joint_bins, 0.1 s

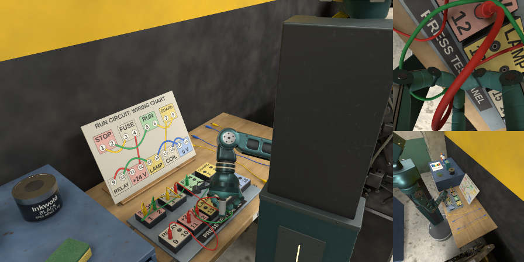R joints -112 0 104 40 -99 100, -98 254 46, 0 1 -100, 94 34 0, 9, tips 0 -14 137, 8 5 135, -13 7 137. Torso joints 775. Base. Camera -760 -72 757, 74 47 -48, 51 -86 -4

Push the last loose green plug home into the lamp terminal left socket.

129 130 126 128 127 127 10 128 128 128 128 128 128 127 129 129 128 128 128 128
